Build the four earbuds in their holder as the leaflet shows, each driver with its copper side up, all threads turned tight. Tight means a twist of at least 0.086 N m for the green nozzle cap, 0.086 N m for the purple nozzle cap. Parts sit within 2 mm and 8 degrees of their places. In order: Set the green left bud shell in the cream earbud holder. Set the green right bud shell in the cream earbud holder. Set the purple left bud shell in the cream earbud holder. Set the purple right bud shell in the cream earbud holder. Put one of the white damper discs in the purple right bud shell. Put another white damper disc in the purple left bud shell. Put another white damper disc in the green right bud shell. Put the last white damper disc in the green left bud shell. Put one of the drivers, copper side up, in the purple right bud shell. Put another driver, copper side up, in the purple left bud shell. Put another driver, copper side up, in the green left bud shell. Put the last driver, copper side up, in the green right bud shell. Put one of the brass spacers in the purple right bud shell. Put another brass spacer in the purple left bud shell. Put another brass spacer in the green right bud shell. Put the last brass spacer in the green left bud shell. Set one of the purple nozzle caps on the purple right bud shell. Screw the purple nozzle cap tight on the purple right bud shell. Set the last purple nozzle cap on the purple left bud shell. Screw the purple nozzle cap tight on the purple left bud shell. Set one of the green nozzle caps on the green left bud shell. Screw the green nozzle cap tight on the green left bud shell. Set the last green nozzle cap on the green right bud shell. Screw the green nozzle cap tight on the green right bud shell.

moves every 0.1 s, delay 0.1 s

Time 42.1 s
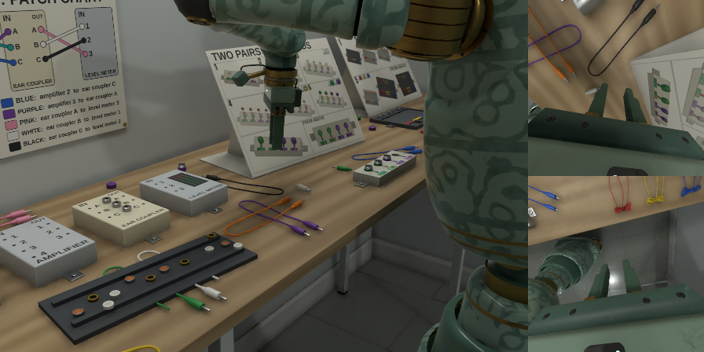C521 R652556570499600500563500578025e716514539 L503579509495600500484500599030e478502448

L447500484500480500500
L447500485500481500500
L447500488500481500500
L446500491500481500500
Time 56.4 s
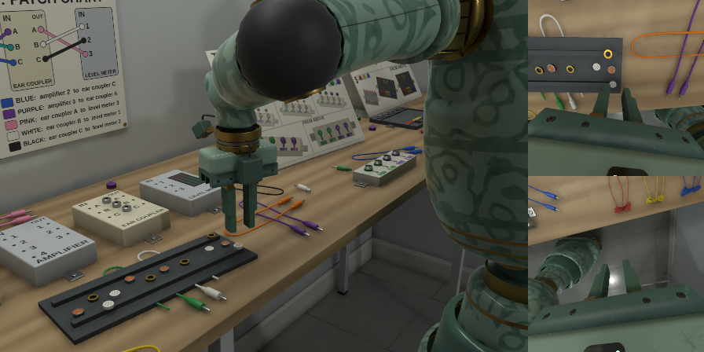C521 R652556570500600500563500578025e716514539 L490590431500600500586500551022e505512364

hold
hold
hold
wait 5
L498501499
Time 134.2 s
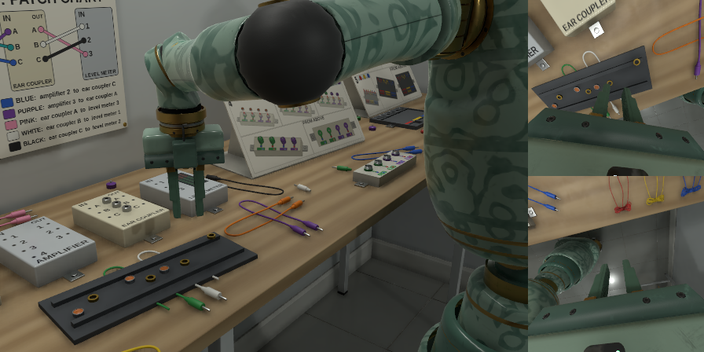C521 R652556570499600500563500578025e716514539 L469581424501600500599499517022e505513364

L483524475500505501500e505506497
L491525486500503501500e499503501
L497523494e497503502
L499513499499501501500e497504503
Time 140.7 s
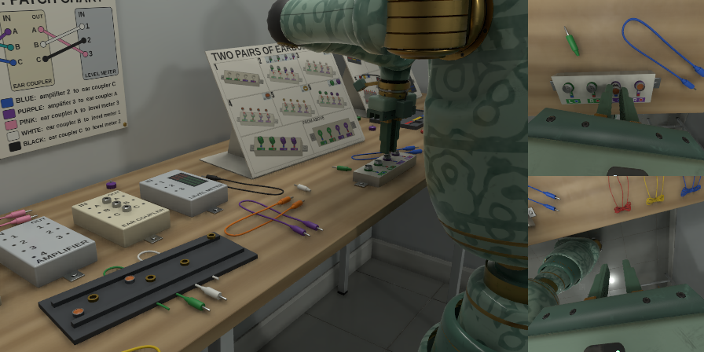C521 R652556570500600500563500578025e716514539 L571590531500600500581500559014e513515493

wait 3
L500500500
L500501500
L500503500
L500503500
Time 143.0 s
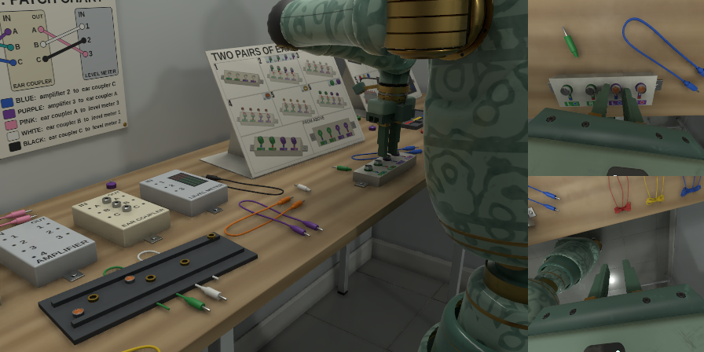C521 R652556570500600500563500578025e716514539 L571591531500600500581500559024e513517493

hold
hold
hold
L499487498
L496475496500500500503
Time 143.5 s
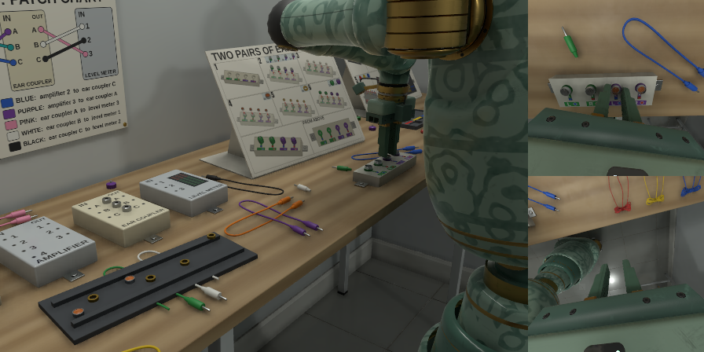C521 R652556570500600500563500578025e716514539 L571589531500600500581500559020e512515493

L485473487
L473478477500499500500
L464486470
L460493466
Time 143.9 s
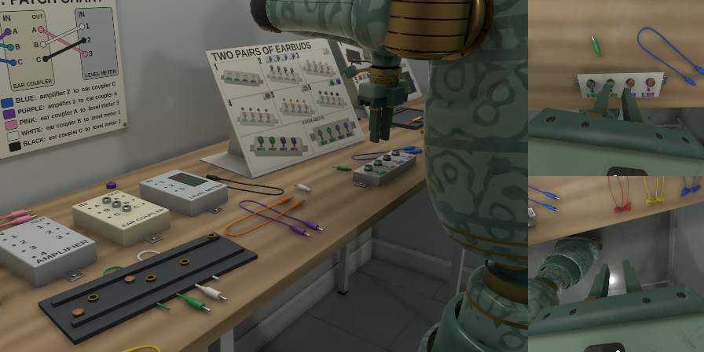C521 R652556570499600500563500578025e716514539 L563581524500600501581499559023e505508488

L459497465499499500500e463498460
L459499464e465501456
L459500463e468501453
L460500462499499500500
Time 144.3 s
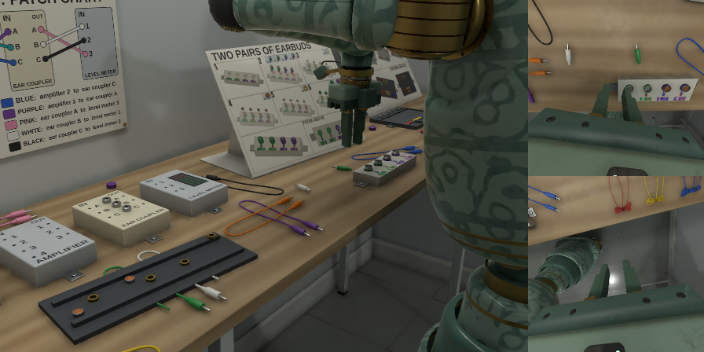C521 R652556570499600500563500578025e716514539 L545579509500600501580499560023e489506471

L460500462
L461500461
L462501460499499501500
L462501459
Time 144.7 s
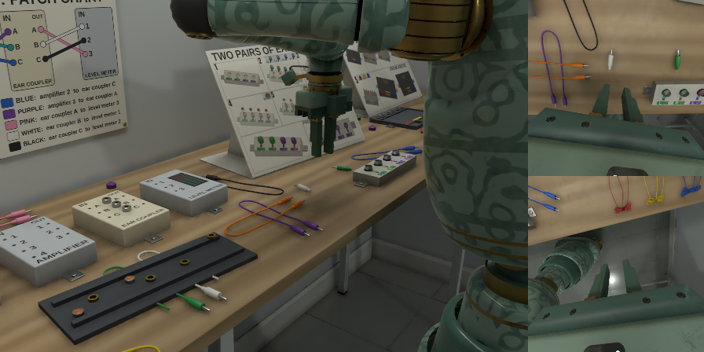C521 R652556570499600500563500578025e716514539 L527579493501600501579499561023e477507447

L463500458
L463500458499499500500
L464500458
L464500457
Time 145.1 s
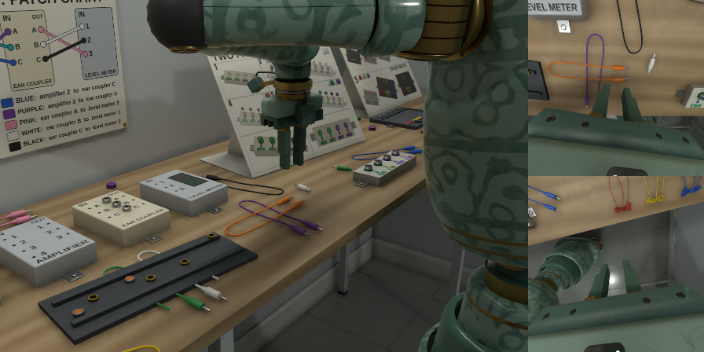C521 R652556570499600500563500578025e716514539 L511579475501600501579499562023e475508417

L464501457
L465501457499499500500
L465500457
L465500456
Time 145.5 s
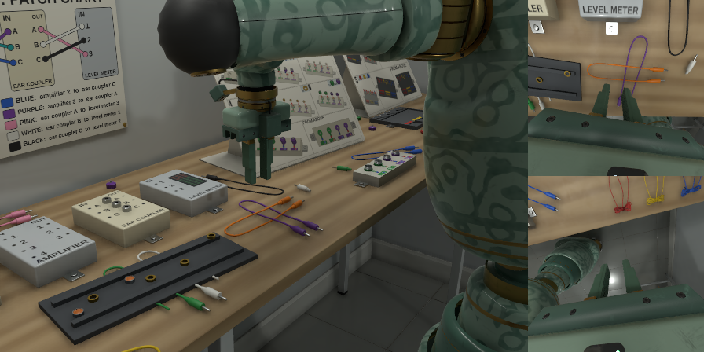C521 R652556570499600500563500578025e716514539 L495579458501600501578499562023e483511389

L465501456499499501500
L466500456
L466500456e528506472
L466500456499499500500e525508478
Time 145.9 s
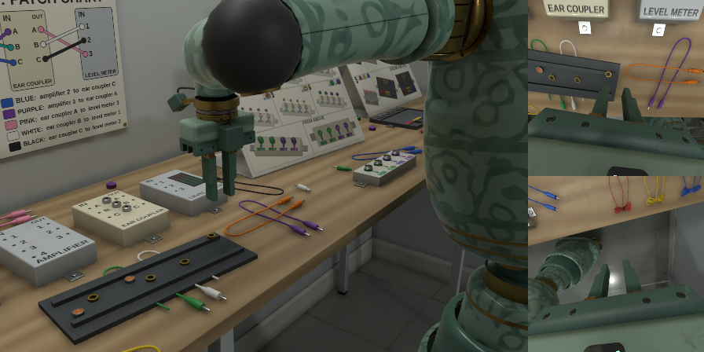C521 R652556570499600500563500578025e716514539 L480579439500600501578499563023e497512371

L466501456e522505482
L466501455e518505487
L465500455499499501500e514505490
Re500502500 L466500456e510505494
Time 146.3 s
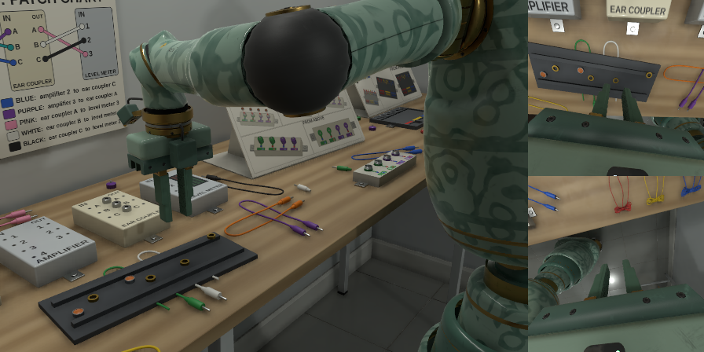C521 R652556570499600500563500578025e716514539 L465579421501600501577499564023e507515363

L466500456e505504497
L466502456499499500500e500505500
L466505457e497504502
L468510459e494503503
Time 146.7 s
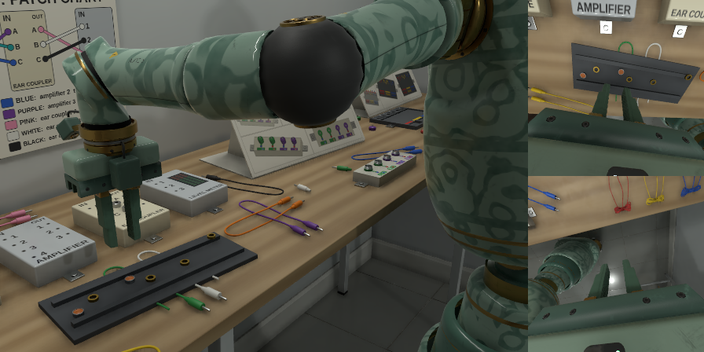C521 R652556570499600500563500578025e716514539 L450580402501600501576499565023e509517361

Re499501500 L474518466499499501500e493505506
L482524476
L491525486
L496522494
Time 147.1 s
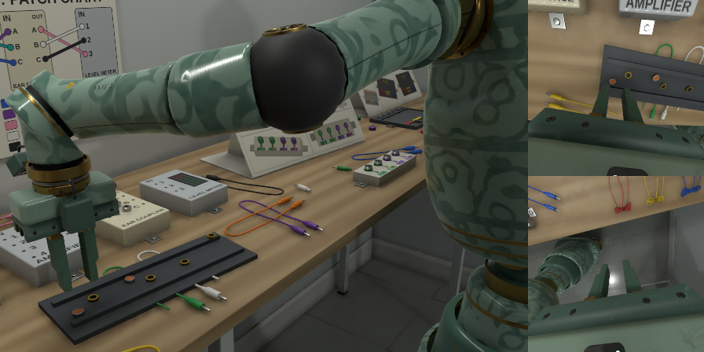C521 R652556570500600500563500578025e716515539 L440590390501600501575499566023e506520364

L499513498
L500504499
hold
hold
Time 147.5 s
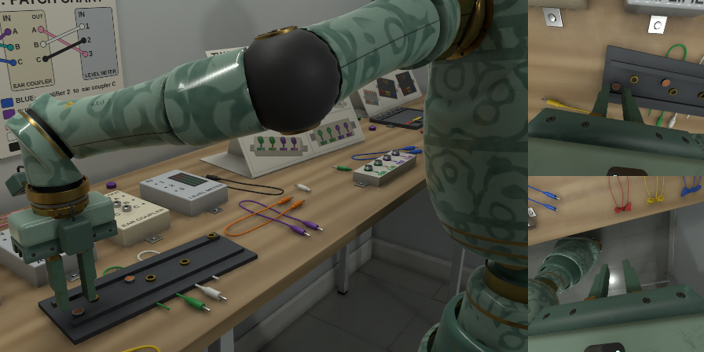C521 R652556570500600500563500578025e716515539 L439593389500600500575500566023e505520364

hold
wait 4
L500504500500500500497
L500508500
L500508500
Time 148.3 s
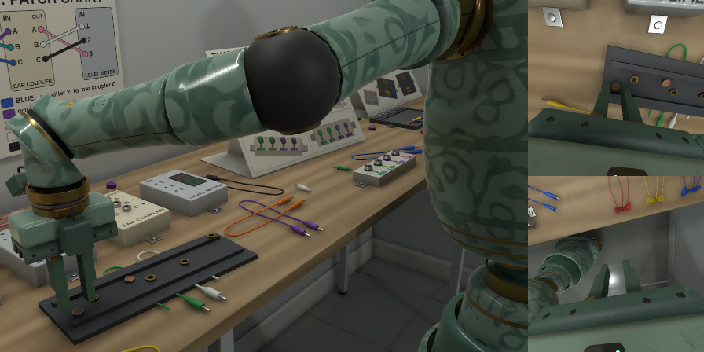C521 R652556570500600500563500578025e716515539 L439594389500600500575500566020e505520365

L500507500
hold
hold
hold
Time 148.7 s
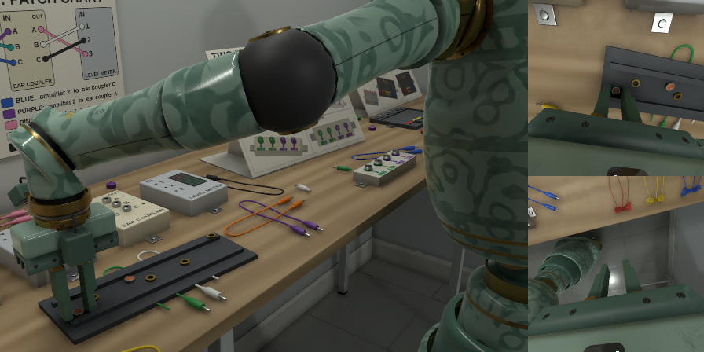C521 R652556570500600500563500578025e716515539 L439597389500600500575500566020e504520365

L500500500500500500497
hold
L500500500500500500497
hold
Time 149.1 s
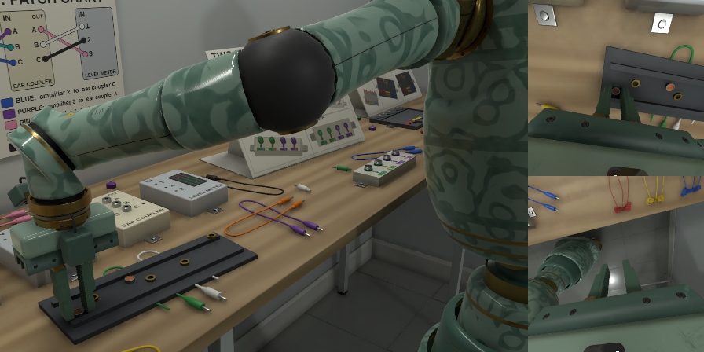C521 R652556570500600500563500578025e716515539 L439597390500600500575500566014e504520365

L500499500500500500497
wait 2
L501500499500500500496
L501500499500500500509
L500500500
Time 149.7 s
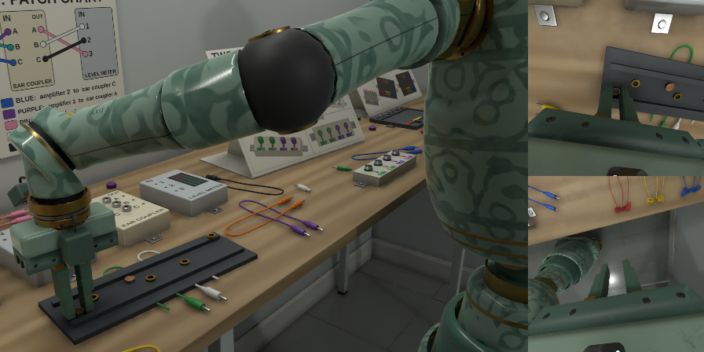C521 R652556570500600500563500578025e716515539 L439597389500600500575500566013e504520365

hold
hold
hold
L500486500e505503497
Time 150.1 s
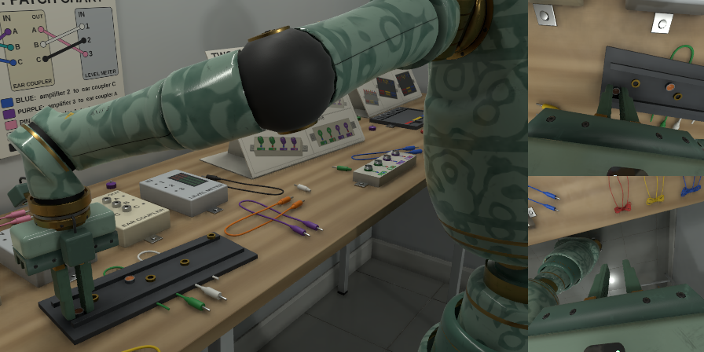C521 R652556570500600500563500578025e716515539 L439597390500600500575500566013e504520365

L501473502
L506466510
L513466521500501500500
L520474533
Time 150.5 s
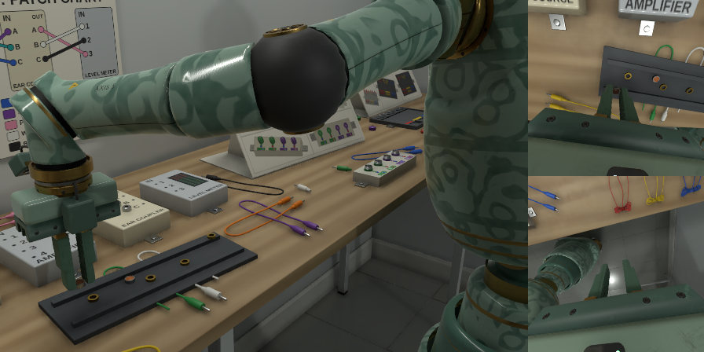C521 R652556570500600500563500578025e716514539 L441585392499600500576500566013e506519363

L525484542e500496499
L528493547500501499500e496498502
L529497549e492497505
L530499549
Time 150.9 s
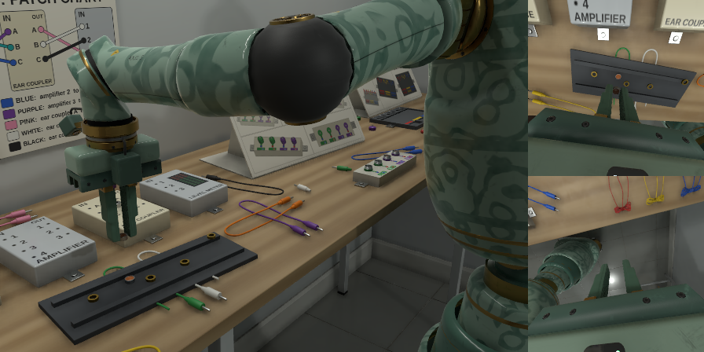C521 R652556570500600500563500578025e716514539 L452579411499600500576501564013e507517362

L530500548500501499500
L530500548
L530500548501501499500e480496517
L532500547501501500500e478498521
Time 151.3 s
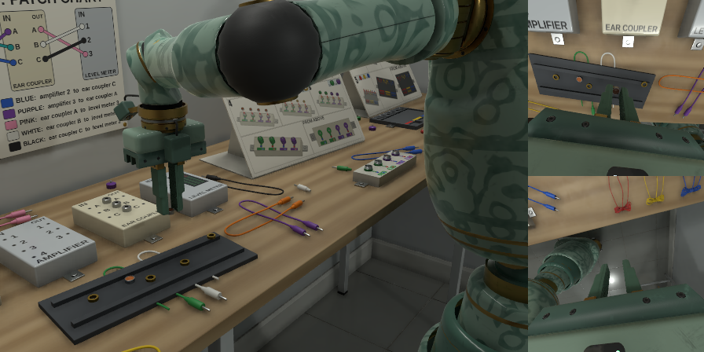C521 R652556570500600500563500578025e716514539 L465579431500600499577501564013e501514367

L533499547501501500500e476496525
L534499546
L536500544501501499500
L537500543
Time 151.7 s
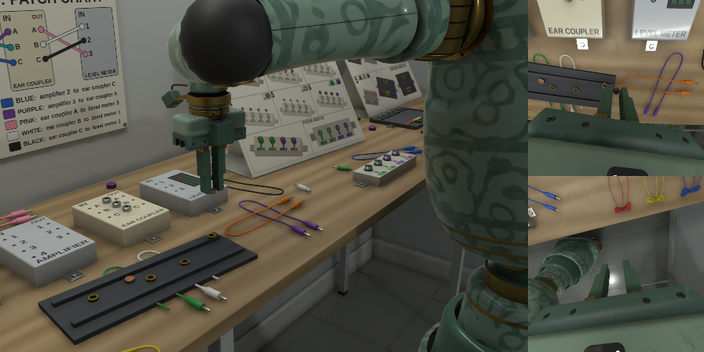C521 R652556570500600500563500578025e716515539 L480579451500600500578501563013e491512378

L538500543
L539500541500501500500e476494551
L540500540e479493555
L541499539501501500500e483492557
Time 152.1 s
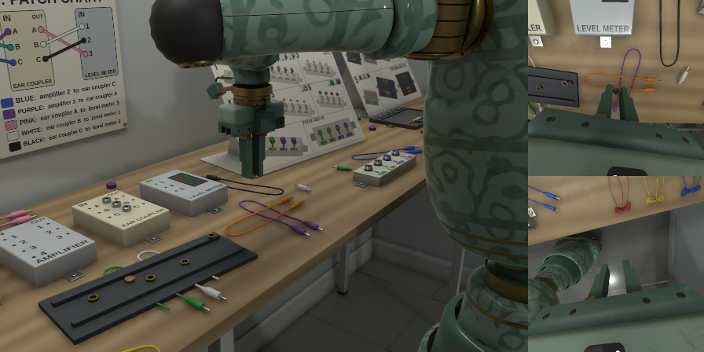C521 R652556570500600500563500578025e716515539 L497579469499600499578501562013e480510397

L543500537501501499500
L544499536501501499500
L545499535
L546500534
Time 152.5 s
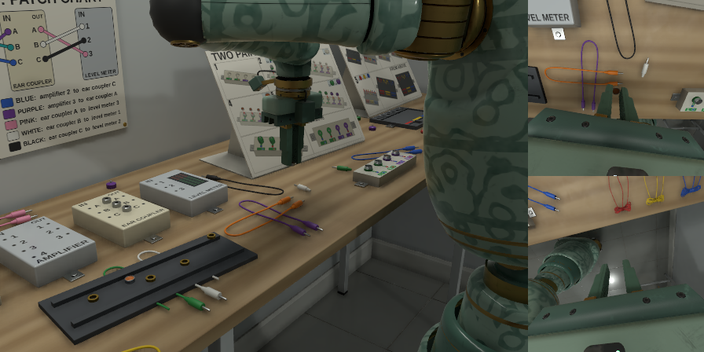C521 R651556570500600500563500578025e716515539 L516579484499600500579501561013e474507424

L546500533501501499500
L546499533
L546500533501501500500
L547502533
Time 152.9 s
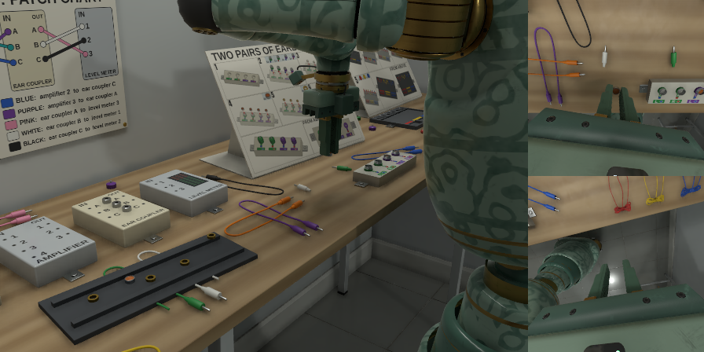C521 R651556570500600500563500578025e716515539 L535579498500600500580500560013e479506452

L546505532500501499500
L540510527
L531515522501501500500
L518520513
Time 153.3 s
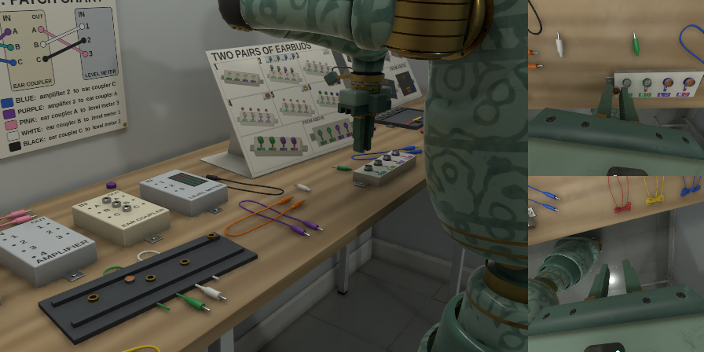C521 R652556570500600500563500578025e716515539 L554583511500600499581501559013e492507475

L508521505
L502514501
hold
hold
